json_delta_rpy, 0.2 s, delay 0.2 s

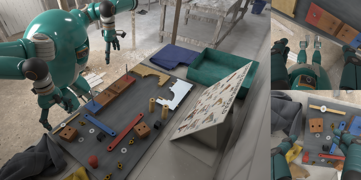R 281 -482 152, -1 0 -100, 17 98 0, 88, tips 0 -56 146, 12 49 147, -12 49 147. L 366 -63 209, 0 0 -100, 0 -100 0, 126, tips 0 75 145, 12 -74 147, -12 -74 147. Base. Camera 689 -826 686, -19 72 -67, 97 24 -2

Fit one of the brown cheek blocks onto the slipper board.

{"right": {"position": {"x": -0.1, "y": 0.2, "z": -23.0}, "grip": 0.56, "thumb": {"thumb_x": 0.0, "thumb_y": 0.9, "thumb_z": -0.5}, "index": {"index_x": 0.0, "index_y": -2.0, "index_z": 0.0}, "middle": {"middle_x": 0.0, "middle_y": -2.0, "middle_z": 0.0}}}
